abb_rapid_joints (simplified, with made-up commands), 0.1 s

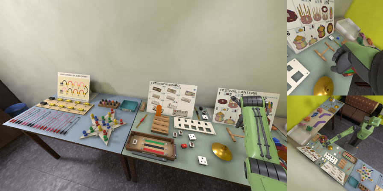R joints 45 38 70 -103 59, 561 -540 967, 2 10 -99, 12 -99 -10, 17, tips 15 31 124, 24 62 125, 7 63 125, -10 40 66. Torso joints 684. Base. Camera 137 7 1456, 81 8 -57, 10 -99 0
MoveAbsJ [45.2,38.0,69.8,-102.8,59.0], v10, fine, tool0;
g_MoveTo 16.5;
Set_thumb [14.6,30.8,124.0];
Set_index [23.7,62.1,125.1];
Set_middle [6.6,62.6,125.3];
Set_ring [-10.3,40.3,65.8];
Set_torso [683.6];
Set_base [0.0,0.0,0.0];

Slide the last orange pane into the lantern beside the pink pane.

MoveAbsJ [45.0,38.0,70.1,-102.8,58.7], v400, fine, tool0;
g_MoveTo 16.4;
Set_thumb [14.7,30.2,123.9];
Set_index [23.7,62.2,125.0];
Set_middle [6.6,62.4,125.2];
Set_ring [-10.3,40.5,65.3];
Set_base [0.0,0.0,5.4];
